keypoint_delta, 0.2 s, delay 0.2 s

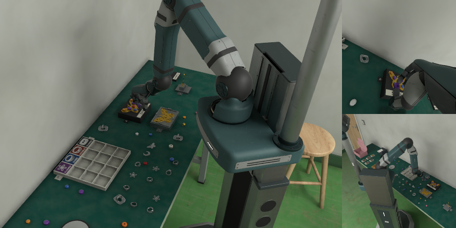R -82 981 1350, -4 99 11, -68 -10 72, 10, tips 17 24 106, 19 54 108, 6 43 72. Base. Camera 1083, 4 60 80, 100 -6 0

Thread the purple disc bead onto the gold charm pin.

R564497587491499501507500501t500500501i500499500m500500500 B500500500
